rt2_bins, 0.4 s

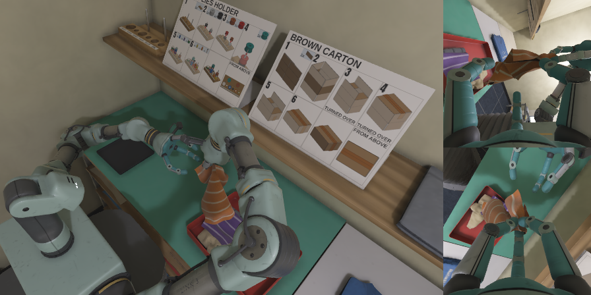R 462 -40 396, 15 36 -92, 97 14 21, 1, tips 0 -5 148, 7 6 147, -7 9 148. L 474 64 311, 25 -96 -9, 24 -3 97, 85, tips 0 50 147, 44 -25 147, -44 -25 147. Base. Camera 47 -437 1043, 53 46 -71, 70 -71 6

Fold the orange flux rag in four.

0 128 128 128 128 128 128 185 128 128 128 128 128 128 128 128 128 135 123 135 134 167 116 96 128 129 128 129 128 128 127 128 128 128 128 128
